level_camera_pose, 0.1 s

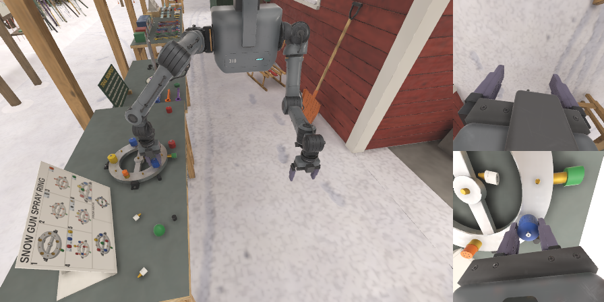R -387 770 746, 0 100 0, 98 0 22, 39. L 332 784 643, 0 100 0, -100 0 -8, 94. Base. Camera 832, -2 69 73, 100 3 0
R403692437500600500598500522039 L583696411500600500400500492094 B500500500

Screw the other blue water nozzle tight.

R403692437500600500599500512032
